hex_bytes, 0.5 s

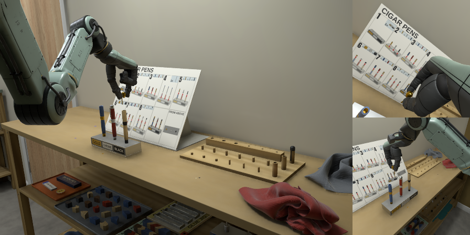R -196 217 1184, 4 100 3, 73 -5 68, 4, tips 19 39 149, 21 70 150, 8 54 76, -13 52 68. Camera 414, -1 26 97, 100 4 0

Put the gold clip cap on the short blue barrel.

ABE5437BF809812825FFF800800800800800800800800800800800800
